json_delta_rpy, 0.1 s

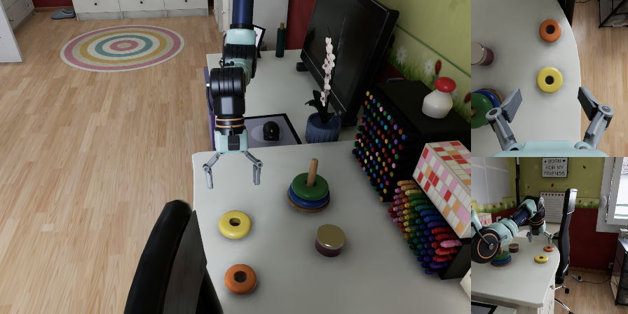R 540 -104 124, 43 0 -90, 0 -100 0, 96. Camera 1149 -179 705, -77 10 -63, 13 99 0

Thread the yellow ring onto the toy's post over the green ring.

{"arm": {"position": {"x": 0.4, "y": 0.0, "z": -8.3}}}
